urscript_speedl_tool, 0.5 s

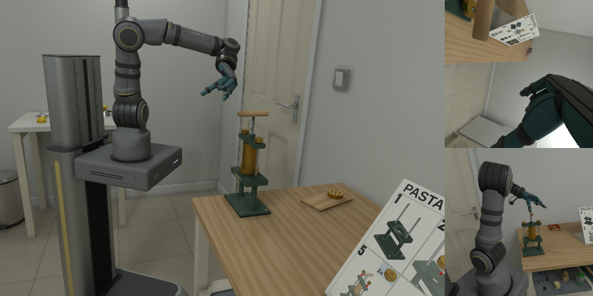R -16 125 904, -60 61 -52, 66 0 -75, 59, tips 13 -11 103, 13 86 105, 5 37 62. Base. Camera 503, 1 30 95, 100 -5 0

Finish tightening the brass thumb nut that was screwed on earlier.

speedl(in_tool([-0.023, 0.013, 0.024, 0.00, 0.01, 0.00]), a=5)
rq_move(66)
set_thumb([0.000, 0.000, 0.000])
set_index([0.000, 0.000, 0.000])
set_middle([0.000, 0.000, 0.000])
set_base([0.000, 0.000, 0.000])
